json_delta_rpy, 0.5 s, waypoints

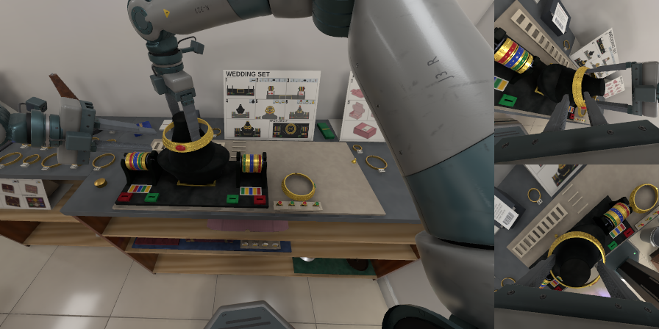R 600 121 234, 0 0 -100, -84 -54 0, 104. L 546 213 244, 45 -71 -54, 29 -46 84, 37. Base. Head -6 46. Camera 135 -6 549, 69 -8 -72, -11 -99 0

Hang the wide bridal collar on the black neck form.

{"right": {"position": {"x": 0.0, "y": 0.0, "z": 0.1}, "grip": 0.83}, "left": {"position": {"x": 10.2, "y": -22.4, "z": -13.6}, "rotation": {"roll": -0.3, "pitch": 0.1, "yaw": 0.0}}, "base": {"forward": 0.0, "left": -0.2, "turn_left": 0.0}}
